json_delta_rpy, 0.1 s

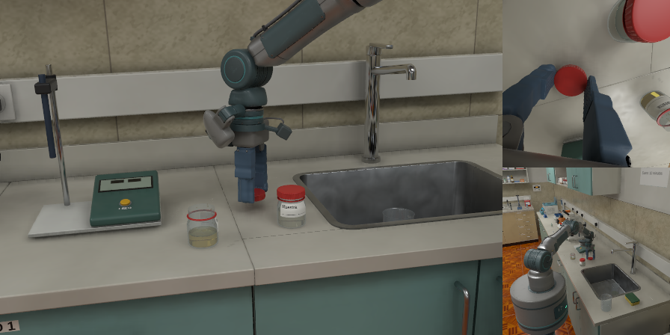R 6 740 915, -6 0 -100, -98 -20 6, 50. Camera -835 124 1276, 78 56 -28, 58 -82 -3

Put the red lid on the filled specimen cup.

{"arm": {"position": {"x": -3.9, "y": -1.0, "z": 14.2}, "rotation": {"roll": -0.1, "pitch": -0.1, "yaw": 9.7}, "grip": 0.41}}
